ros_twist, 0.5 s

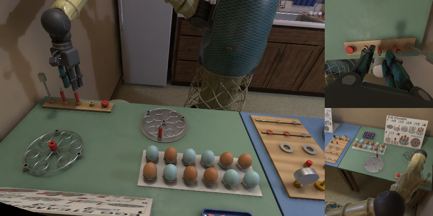R 812 -538 126, 0 0 -100, 0 -100 0, 30. Base. Camera 1285 32 541, -73 -27 -62, -39 92 6

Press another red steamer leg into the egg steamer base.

twist: {linear: {x: 0.001, y: -0.005, z: -0.001}, angular: {x: 0.00, y: 0.00, z: 0.00}}
gripper: {position: 0.030}
cmd_vel: {linear: {x: 0.000, y: 0.000}, angular: {z: 0.000}}
